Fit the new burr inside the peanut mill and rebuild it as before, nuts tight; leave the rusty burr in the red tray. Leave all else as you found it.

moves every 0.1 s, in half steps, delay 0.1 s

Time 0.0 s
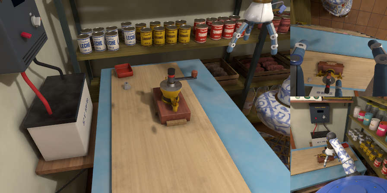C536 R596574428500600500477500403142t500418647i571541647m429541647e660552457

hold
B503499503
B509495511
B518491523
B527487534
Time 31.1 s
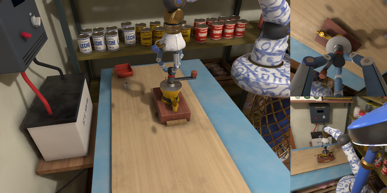C536 R525594425501600500458501591023t500481646i517511646m482510646e600518454

R500500500499394498500
R500500500500396500500
R500500500500394500500
R500500500499394498500
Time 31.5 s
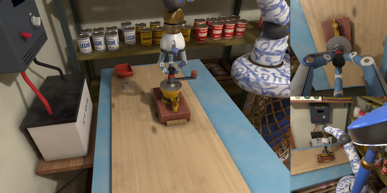C536 R525594425501600499410501544023t500481646i517511646m482510646e599518457

R498500501499394498500
R500500500500394500500
R500500500500394500500
R500500500499396498500
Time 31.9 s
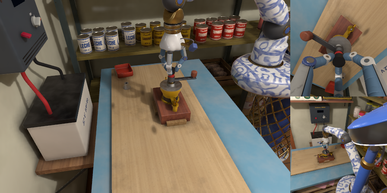C536 R525594425501600499405500468023t500481646i517510646m483510646e597518460

R500500500499396498500
R500498500498402501500
R500496500498438501500
R502494499
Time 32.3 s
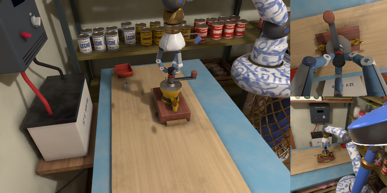C536 R525594425501600499453499412023t500481646i517510646m483510646e595518464

hold
R500498500
R500498500500500500500
hold
hold
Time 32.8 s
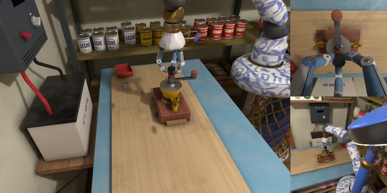C536 R525593425501600499462499408023t500481646i517510646m483510646e595518465

R500494500
R500488500
R501480504
R504474510
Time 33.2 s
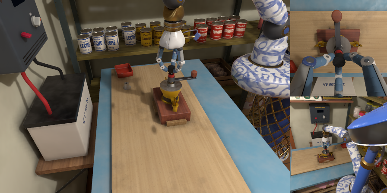C536 R525591425501600499462499408023t500481646i517510646m483510646e595518465

R511478528
R517488546
R521504564
R525520574
